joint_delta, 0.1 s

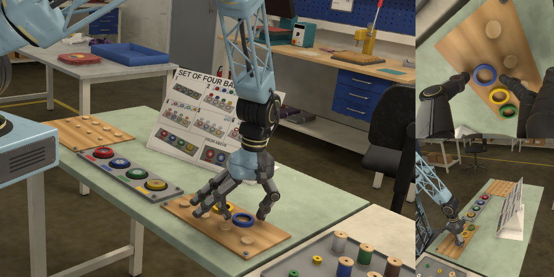R joints 61 49 28 110 -42 31 -131, 539 -383 29, 0 1 -100, -61 80 1, 64, tips 0 -45 176, 30 124 157, 0 42 178, -30 124 157. Torso joints 606. Camera -482 -787 615, 83 43 -34, 49 -87 9

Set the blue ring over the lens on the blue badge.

R497503497499497496502501t500500500i500500500m500500500r500500500
